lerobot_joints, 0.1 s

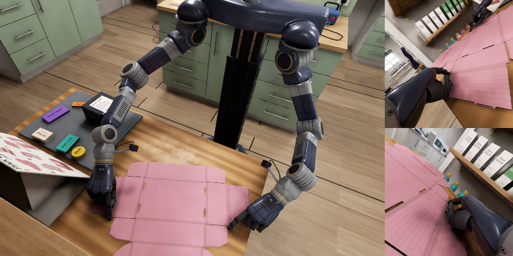R joints 30 64 -75 41 97 -28 -42, 741 -184 848, 30 17 -94, 82 46 35, 0, tips 33 78 94, 28 108 123, 6 40 64, -10 38 59, -22 37 55. L joints 61 38 -62 80 66 -49 -39, 594 254 847, 30 -17 -94, -81 47 -35, 0, tips 33 -78 94, 28 -110 121, 5 -40 64, -10 -38 58, -22 -38 54. Torso joints 565. Base. Camera 938 194 1609, -62 -27 -73, -44 90 4
{"right_j1.pos": 29.7, "right_j2.pos": 63.9, "right_j3.pos": -75.0, "right_j4.pos": 41.4, "right_j5.pos": 96.9, "right_j6.pos": -28.5, "right_j7.pos": -42.2, "right_grip.pos": 0, "right_thumb_x.pos": 32.9, "right_thumb_y.pos": 78.0, "right_thumb_z.pos": 94.4, "right_index_x.pos": 28.1, "right_index_y.pos": 108.2, "right_index_z.pos": 123.3, "right_middle_x.pos": 5.5, "right_middle_y.pos": 40.0, "right_middle_z.pos": 64.3, "right_ring_x.pos": -9.7, "right_ring_y.pos": 37.9, "right_ring_z.pos": 59.0, "right_little_x.pos": -22.1, "right_little_y.pos": 37.4, "right_little_z.pos": 54.6, "left_j1.pos": 60.7, "left_j2.pos": 37.9, "left_j3.pos": -62.4, "left_j4.pos": 80.1, "left_j5.pos": 65.6, "left_j6.pos": -49.3, "left_j7.pos": -39.2, "left_grip.pos": 0, "left_thumb_x.pos": 32.5, "left_thumb_y.pos": -78.2, "left_thumb_z.pos": 94.2, "left_index_x.pos": 28.4, "left_index_y.pos": -110.3, "left_index_z.pos": 121.3, "left_middle_x.pos": 5.2, "left_middle_y.pos": -40.1, "left_middle_z.pos": 63.7, "left_ring_x.pos": -10.0, "left_ring_y.pos": -37.9, "left_ring_z.pos": 58.4, "left_little_x.pos": -22.2, "left_little_y.pos": -37.6, "left_little_z.pos": 54.4, "t1.pos": 565.3, "forward.pos": 0.0, "left.pos": 0.0, "turn_left.pos": 0.0}

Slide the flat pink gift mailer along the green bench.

{"right_j1.pos": 30.1, "right_j2.pos": 63.6, "right_j3.pos": -75.6, "right_j4.pos": 42.2, "right_j5.pos": 96.2, "right_j6.pos": -28.3, "right_j7.pos": -41.3, "right_grip.pos": 0, "right_thumb_x.pos": 32.7, "right_thumb_y.pos": 77.6, "right_thumb_z.pos": 94.3, "right_index_x.pos": 28.4, "right_index_y.pos": 110.0, "right_index_z.pos": 121.9, "right_middle_x.pos": 5.5, "right_middle_y.pos": 40.0, "right_middle_z.pos": 64.5, "right_ring_x.pos": -9.7, "right_ring_y.pos": 37.3, "right_ring_z.pos": 59.4, "right_little_x.pos": -21.3, "right_little_y.pos": 37.5, "right_little_z.pos": 55.4, "left_j1.pos": 60.7, "left_j2.pos": 37.5, "left_j3.pos": -62.6, "left_j4.pos": 80.4, "left_j5.pos": 65.1, "left_j6.pos": -49.2, "left_j7.pos": -38.9, "left_grip.pos": 0, "left_thumb_x.pos": 33.3, "left_thumb_y.pos": -77.9, "left_thumb_z.pos": 94.0, "left_index_x.pos": 28.4, "left_index_y.pos": -110.8, "left_index_z.pos": 121.1, "left_middle_x.pos": 5.1, "left_middle_y.pos": -40.2, "left_middle_z.pos": 64.2, "left_ring_x.pos": -10.1, "left_ring_y.pos": -38.0, "left_ring_z.pos": 58.4, "left_little_x.pos": -21.9, "left_little_y.pos": -37.1, "left_little_z.pos": 54.1, "t1.pos": 565.1, "forward.pos": 0.0, "left.pos": 0.1, "turn_left.pos": 0.0}
